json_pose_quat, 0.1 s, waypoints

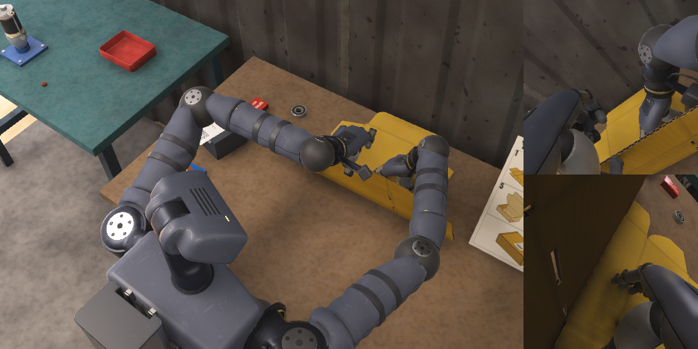R 664 -78 25, 3 -14 -99, -1 99 -14, 96, tips 15 -12 123, 21 106 124, 4 107 125, -13 107 122, -28 104 102. L 568 -25 220, 29 1 -96, -96 -3 -29, 29, tips 16 -16 107, 16 -78 107, 6 -44 74, -10 -40 66, -21 -39 60. Base. Camera -271 -551 1370, 44 46 -77, 64 -77 -9
{"right": {"position": [0.664, -0.078, 0.025], "rotation": [0.014, -0.008, 0.997, -0.072], "gripper": 0.096, "thumb": [0.015, -0.012, 0.123], "index": [0.021, 0.106, 0.124], "middle": [0.004, 0.107, 0.125], "ring": [-0.013, 0.107, 0.122], "little": [-0.028, 0.104, 0.102]}, "left": {"position": [0.568, -0.025, 0.220], "rotation": [0.106, -0.711, 0.688, -0.103], "gripper": 0.029, "thumb": [0.016, -0.016, 0.107], "index": [0.016, -0.078, 0.107], "middle": [0.006, -0.044, 0.074], "ring": [-0.010, -0.040, 0.066], "little": [-0.021, -0.039, 0.060]}, "base": [0.000, 0.000, 0.000]}

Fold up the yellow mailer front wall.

{"right": {"position": [0.662, -0.079, 0.004], "rotation": [0.003, -0.013, 0.994, -0.105], "middle": [0.005, 0.118, 0.124]}, "left": {"position": [0.583, -0.024, 0.222], "rotation": [0.104, -0.711, 0.688, -0.104], "index": [0.016, -0.078, 0.108], "middle": [0.006, -0.044, 0.075], "ring": [-0.010, -0.041, 0.066]}, "base": [0.000, 0.000, 0.001]}
